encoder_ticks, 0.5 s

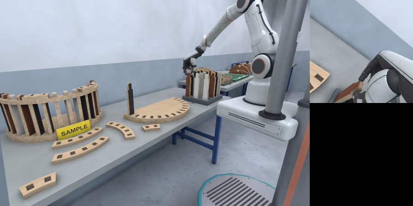R joints 16 24 95 26 38 -66, 721 -98 205, 0 1 -100, 97 26 1, 16, tips 22 41 176, 22 95 177, 8 62 104, -15 57 93, -30 55 84. Torso joints 531. Base. Camera -341 849 402, 83 -47 -31, -50 -87 -2
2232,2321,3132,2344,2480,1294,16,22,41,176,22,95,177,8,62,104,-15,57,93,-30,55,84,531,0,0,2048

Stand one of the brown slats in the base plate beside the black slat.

2232,2326,3141,2363,2465,1280,7,21,46,176,22,87,177,8,62,106,-14,57,94,-30,55,85,531,0,0,2048
